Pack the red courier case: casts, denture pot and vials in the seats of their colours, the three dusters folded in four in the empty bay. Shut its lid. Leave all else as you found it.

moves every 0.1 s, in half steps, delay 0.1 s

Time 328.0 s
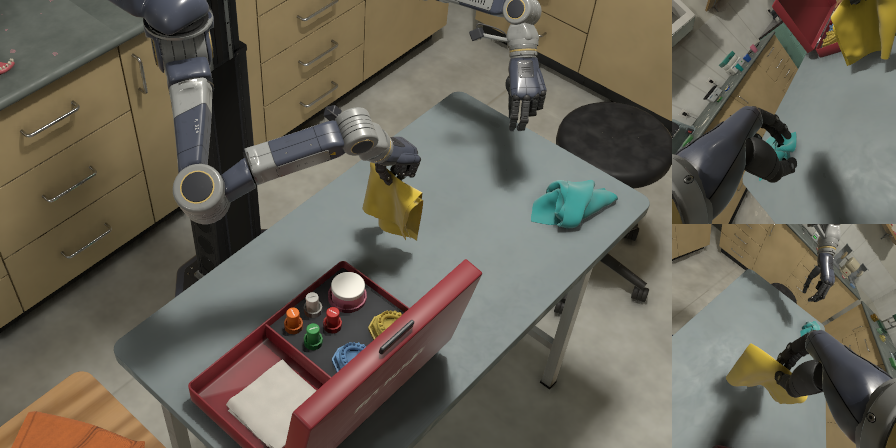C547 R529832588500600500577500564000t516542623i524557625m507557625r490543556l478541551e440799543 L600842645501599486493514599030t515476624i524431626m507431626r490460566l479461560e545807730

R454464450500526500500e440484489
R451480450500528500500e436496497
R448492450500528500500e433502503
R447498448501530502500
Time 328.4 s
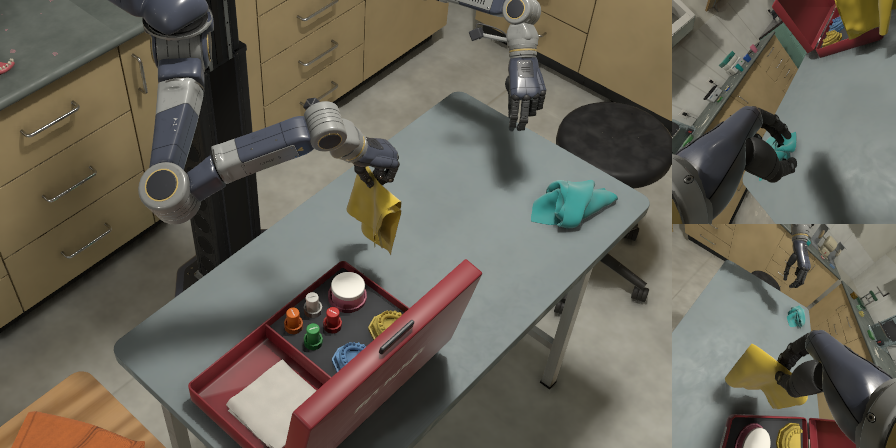C547 R519825576501600500588500548001t515542623i523557625m507557625r490543556l478541551e426796541 L600842645501599486493514599030t515476624i524431626m507431626r490460566l479461560e545807730

R444500445501530502500
R441500445498530501500
R441500445498530501500
R441500445500530500500e435504526
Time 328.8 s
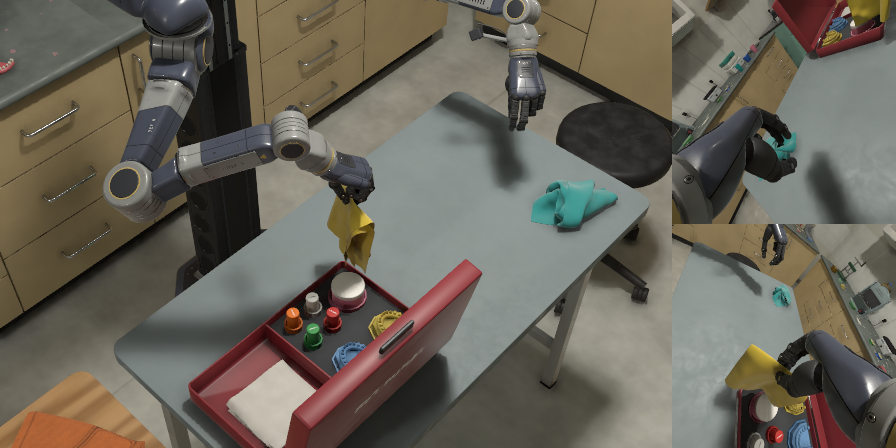C547 R507825564500600500596500526001t515542623i523557625m507557625r490543556l478541551e410799544 L600842645501599486493514599030t515476624i524431626m507431626r490460566l479461560e545807730

R441500445500530500500e434502528
R440498444500530500500
R438498445500530500500
R440500447498530501500
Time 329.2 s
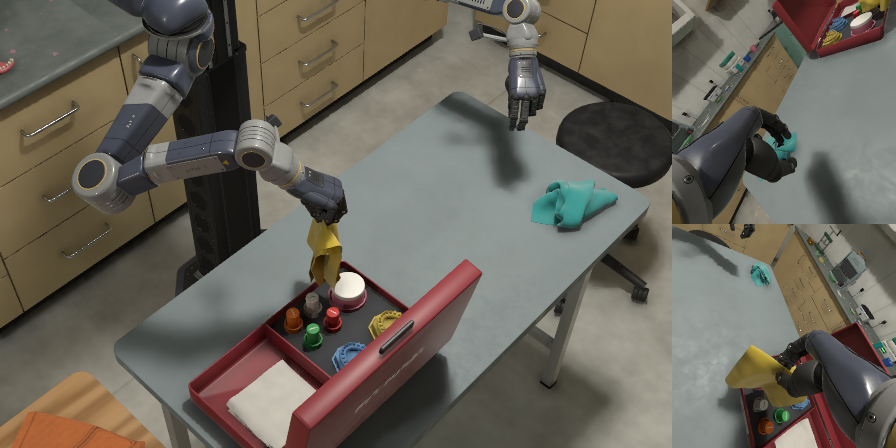C547 R494825552501600500600499503001t515542623i523557625m507557625r490543556l478541551e395800551 L600842645501599486493514599030t515476624i524431626m507431626r490460566l479461560e545807730

R441500448498530501500
R442498450500530500500e460498530
R444498451500530500500e461496529
R443504457500528500500
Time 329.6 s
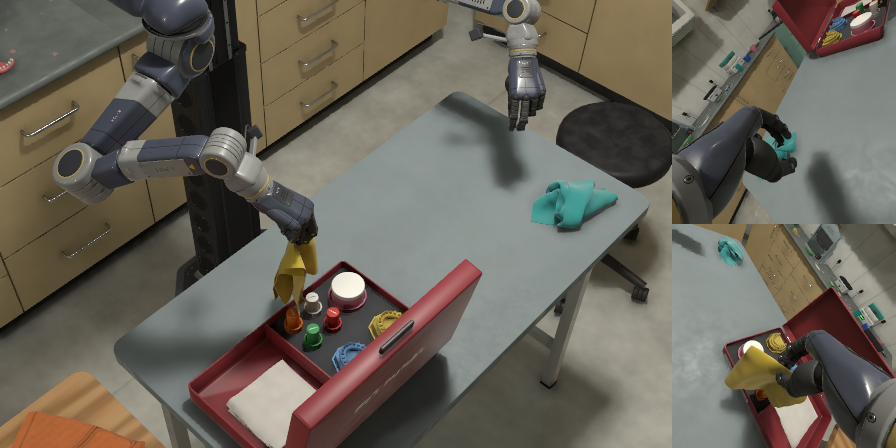C547 R481825540501600500598499480001t514542623i523557625m507557625r490543556l478541551e384802559 L600842645501599486493514599030t515476624i524431626m507431626r490460566l479461560e545807730

R442508461500526500500
R440510462500524503500
R439512464500524503500
R437516465500524500500e473508542
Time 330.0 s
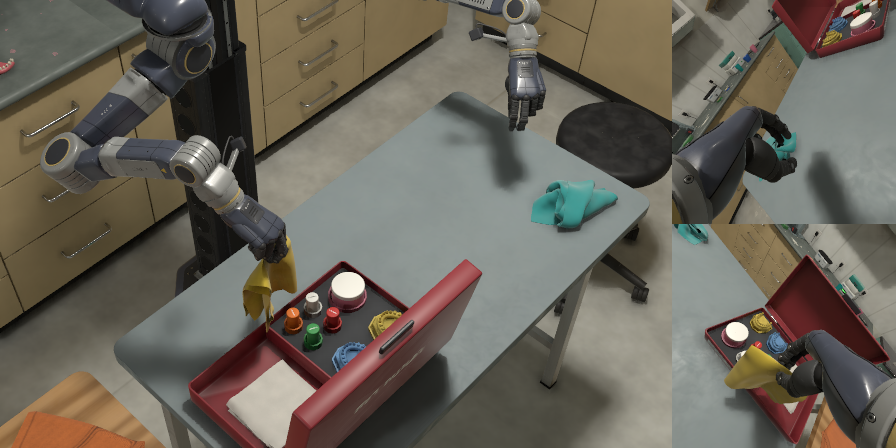C547 R469826531500600500592500461001t514542623i523557625m507557625r490543556l478541551e377803567 L600842645501599486493514599030t515476624i524431626m507431626r490460566l479461560e545807730

R437518468500524500500e475508544
R441520469498524501500e482510540
R445522471498524501500e489516536
R454522472500524500500e509540535
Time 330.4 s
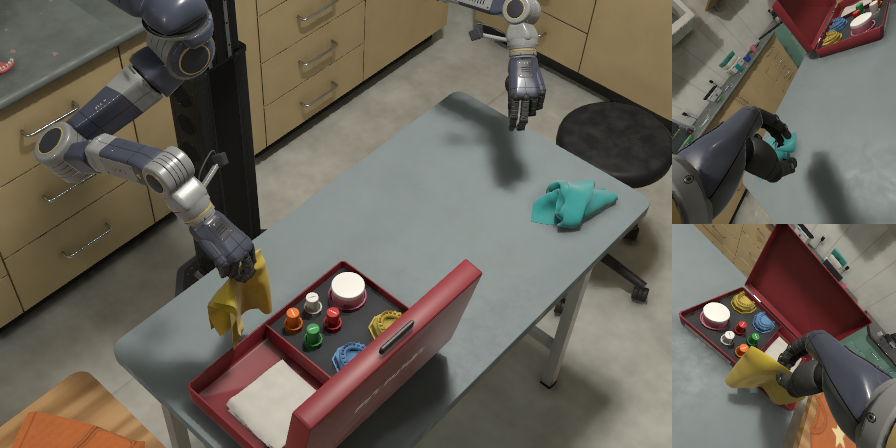C547 R455830523500600500583500444001t514542623i523557625m507557625r490543556l478541551e372805577 L600842645501599486493514599030t515476624i524431626m507431626r490460566l479461560e545807730

R461522473500522500500e539570535
R469532480500514500500e550574533
R478540484e548562530
R484542488e542548524
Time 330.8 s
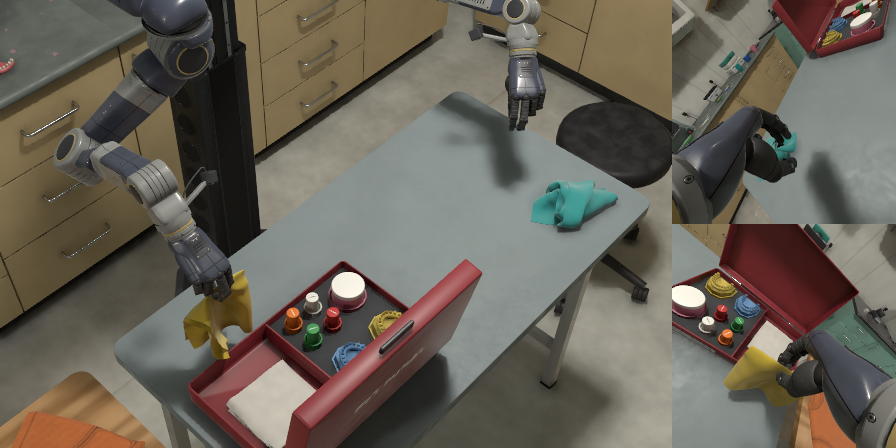C547 R447836517501600500574500432001t513542623i523557625m507557625r490543556l478541551e378818585 L600842645501599486493514599030t515476624i524431626m507431626r490460566l479461560e545807730

R491538489498500501500e538538519
R507528483e537526500
R526516475e537516478
R536510468e540512467
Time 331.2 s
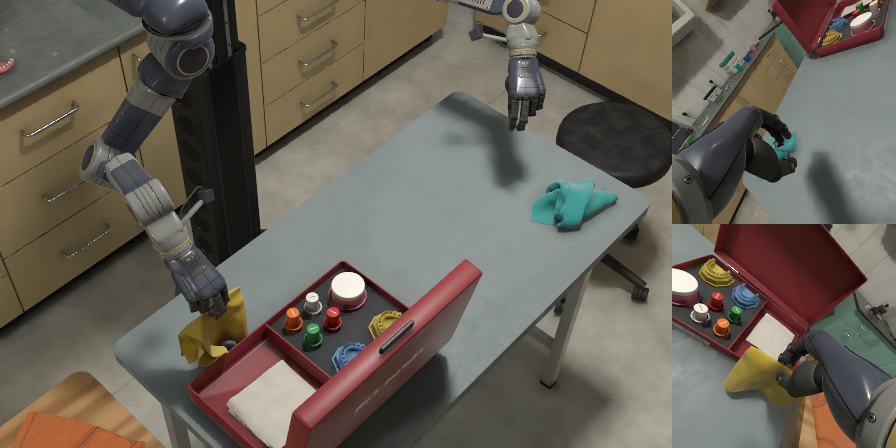C547 R445844514500600500573500432000t513542623i523557625m507557625r490543556l478541551e387827588 L600842645501599486493514599030t515476624i524431626m507431626r490460566l479461560e545807730

R542512466e536506463
R539522468
R530530471
R526538475
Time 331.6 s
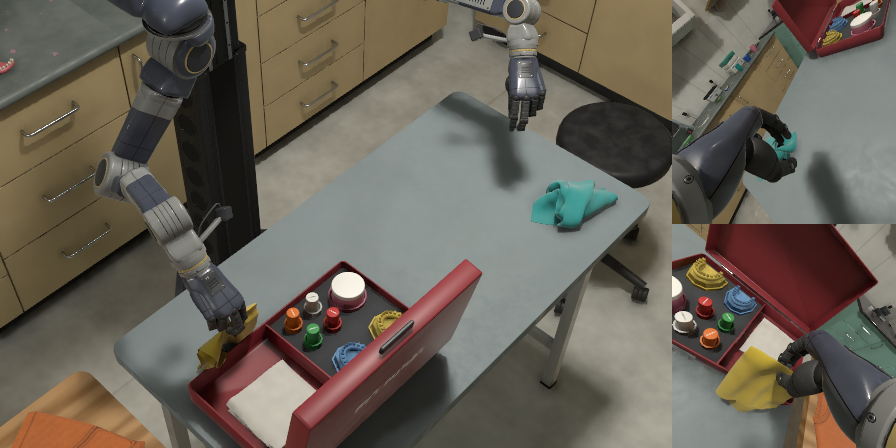C547 R454848506500600500573500432001t513542623i523557625m507557625r490543556l478541551e394828581 L600842645501599486493514599030t515476624i524431626m507431626r490460566l479461560e545807730

R527544476
R527546476
R527544476
R529538475501500502500
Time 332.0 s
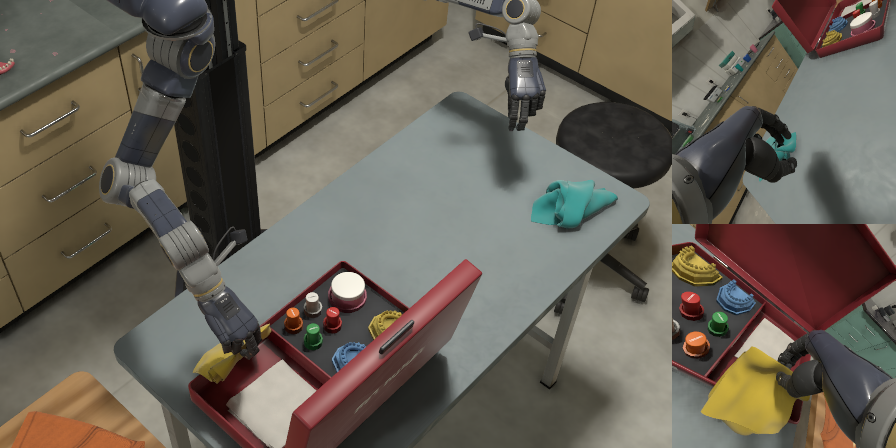C547 R460858500500600500573500432000t513542623i523557625m507557625r490543556l478541551e398828578 L600842645501599486493514599030t515476624i524431626m507431626r490460566l479461560e545807730

R527532473503500503500
R527528473503502503500
R530528474503502503500
R532526472502500506500
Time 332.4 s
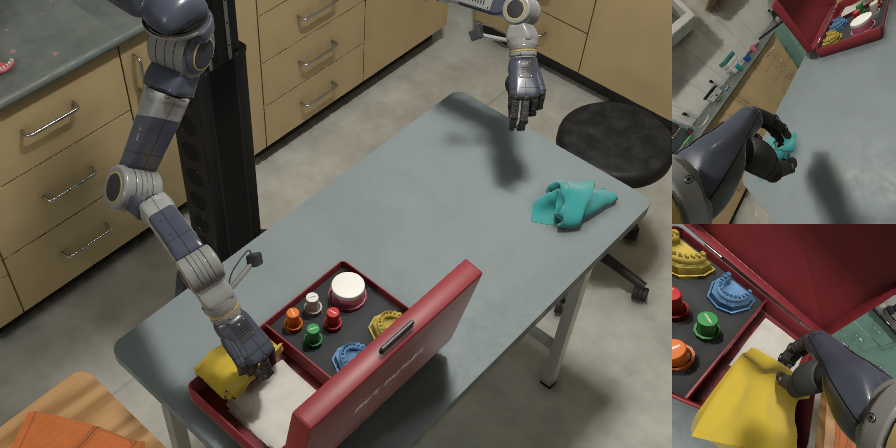C547 R467866494498600503573503432001t513542623i523557625m507557625r490543556l478541551e402826571 L600842645501599486493514599030t515476624i524431626m507431626r490460566l479461560e545807730

R530524471502500506500e523476456
R532518469503500503500
R536514468504500505500
R538510467504500505500
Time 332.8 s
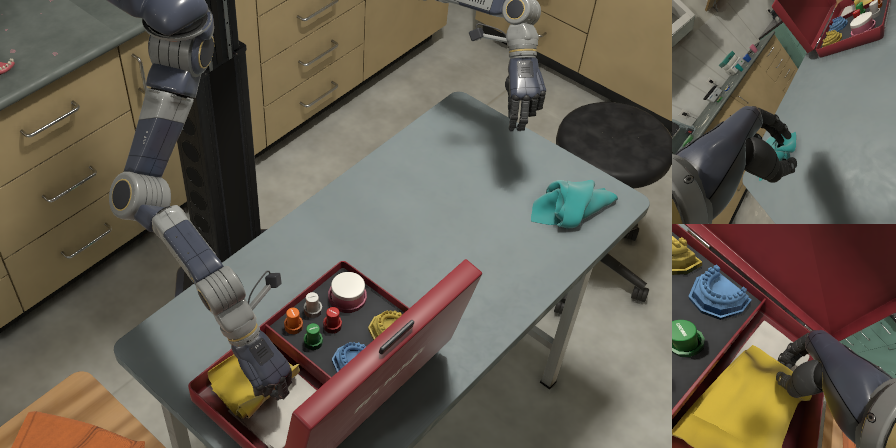C547 R474871488494600506573508432001t513542623i523557625m507557625r490543556l478541551e408821562 L600842645501599486493514599030t515476624i524431626m507431626r490460566l479461560e545807730

R536508468503500503500
R532506472501500502500
R527504476
R520502480
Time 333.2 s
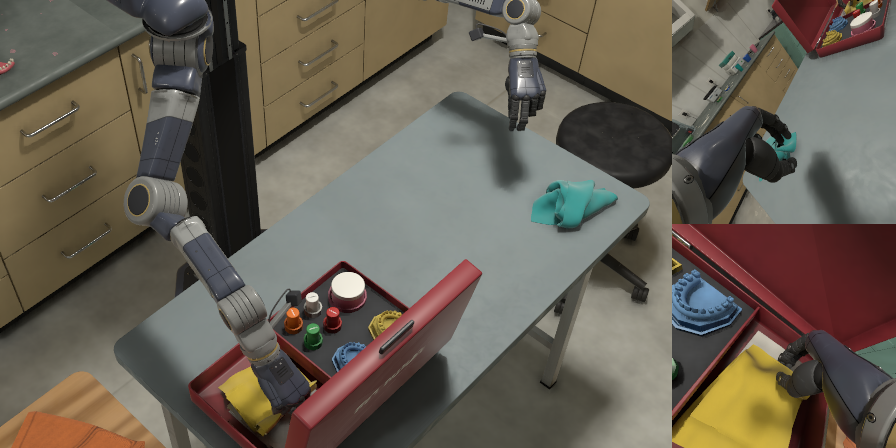C547 R482874481491599509573513433001t513541623i523557625m507557625r490543556l478541551e418815553 L600842645501599486493514599030t515476624i524431626m507431626r490460566l479461560e545807730

R514502485
R506500492
hold
hold
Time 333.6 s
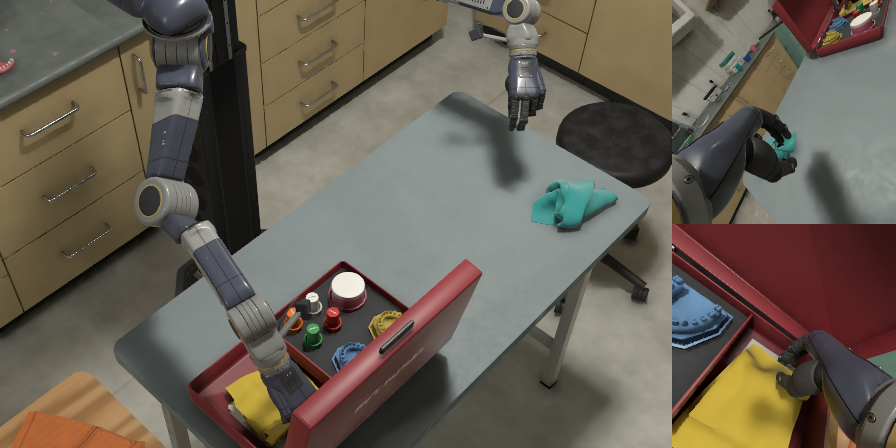C547 R486874477491599509573512433001t513541623i523557625m507557625r490543556l478541551e423813550 L600842645501599486493514599030t515476624i524431626m507431626r490460566l479461560e545807730

R498498501
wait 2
R497500500500498500500
R496502498500494500500
R497502497500492500500
